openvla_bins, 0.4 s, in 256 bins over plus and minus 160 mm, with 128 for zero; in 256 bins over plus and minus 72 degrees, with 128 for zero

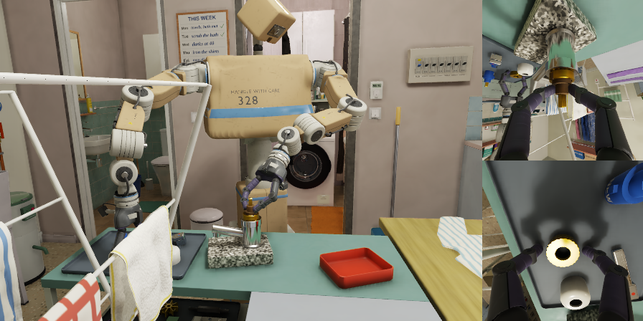R -291 258 897, 3 98 21, 31 -21 93, 64, tips 0 -40 146, 0 40 146. L 29 123 892, -49 76 -42, 75 11 -66, 18, tips 0 16 146, 0 -18 146. Base. Camera 448, -3 -98 -21

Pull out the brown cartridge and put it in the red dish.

128 116 126 129 143 131 143 128 128 128 128 126 129 128 124 127 128 128 128 5 128 128 128 128 128 128 128 128 128
